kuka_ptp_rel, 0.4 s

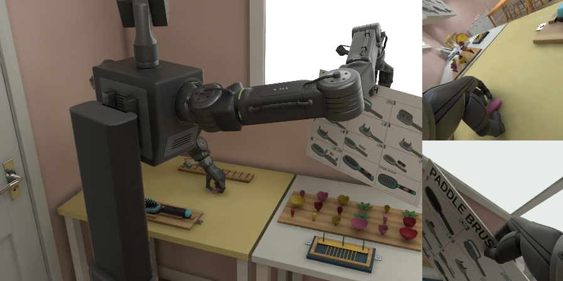R joints 121 71 -106 93 86 -68 23, 559 -403 1327, 0 0 -100, 100 0 0, 0, tips 12 30 105, 16 42 105, 4 41 103, -11 38 102, -23 41 92. L joints 38 22 -59 35 101 -54 -101, 498 188 801, 0 0 -100, -10 99 0, 17, tips 14 -19 90, 14 -59 92, 5 -36 63, -8 -34 56, -18 -33 50. Torso joints 915. Base. Camera -708 -958 1758, 66 64 -40, 68 -73 -4

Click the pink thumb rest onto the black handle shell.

R: PTP_REL {A1 -0.03, A2 -0.02, A3 -0.01, A4 -0.09, A5 0.03, A6 0.04, A7 -0.07}
L: PTP_REL {A1 0.04, A2 -0.07, A3 0.01, A4 -0.12, A5 -0.01, A6 -0.02, A7 -0.03}
L: GRIP(7.8)
L: SET_thumb({thumb_x -0.1, thumb_y -5.1, thumb_z 0.0})
L: SET_index({index_x 0.2, index_y 7.2, index_z 0.2})
